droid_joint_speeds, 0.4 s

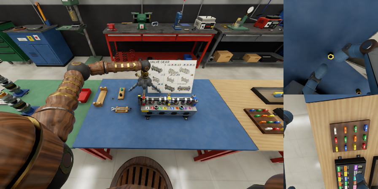R joints 93 107 -95 83 107 -88 30, 500 -796 257, 0 0 -100, 74 -67 0, 195, tips 0 -110 179, 145 0 158, 0 110 179, -146 0 158. L joints 31 85 -99 91 85 -81 -112, 722 96 26, 0 0 -100, 99 13 0, 24, tips 0 22 163, 144 0 159, 0 -21 163, -146 0 157. Torso joints 263. Base. Head 10 48. Camera 113 10 685, 65 12 -75, 18 -98 0

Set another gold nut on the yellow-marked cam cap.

[0.00, 0.00, 0.00, 0.00, 0.00, 0.00, 0.00, 0.00, 0.000, 0.000, 0.000, 0.000, 0.000, 0.000, 0.000, 0.000, 0.000, 0.000, 0.000, 0.000, -0.02, -0.05, -0.07, -0.05, -0.03, 0.08, 0.00, 0.88, 0.000, 0.000, 0.000, 0.000, 0.000, 0.000, 0.000, 0.000, 0.000, 0.000, 0.000, 0.000, 0.001, 0.000, 0.000, 0.000, 0.00, 0.00]
